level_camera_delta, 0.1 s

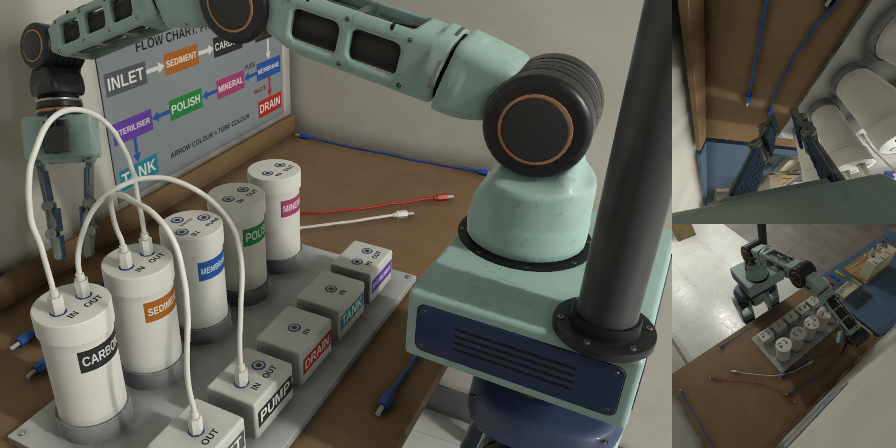R -378 493 842, 9 90 -43, 98 -1 18, 26. Base. Camera 626, 0 48 88, 100 -1 0

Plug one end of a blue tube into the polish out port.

R471530488486530501500 B500500500
